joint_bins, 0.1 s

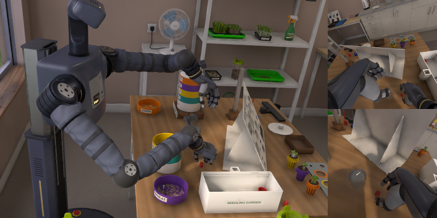R joints 51 13 -63 85 41 -59 46, 567 87 42, -13 32 -94, 93 37 0, 20, tips 15 23 125, 15 71 126, 7 43 74, -10 40 66, -21 39 60. L joints 78 39 -61 115 53 -104 104, 555 144 275, 14 -32 -94, -80 -60 8, 33, tips 15 -23 124, 21 -71 125, 4 -71 126, -12 -71 122, -28 -74 109. Torso joints 680. Base. Camera 578 -1170 885, -14 88 -44, 98 20 8

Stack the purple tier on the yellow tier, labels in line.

127 127 127 125 127 130 128 51 128 128 128 128 128 128 128 128 128 128 128 128 128 128 128 128 128 128 128 128 128 128 87 128 128 128 128 128 128 128 128 128 128 128 128 128 128 128 128 128 128 128
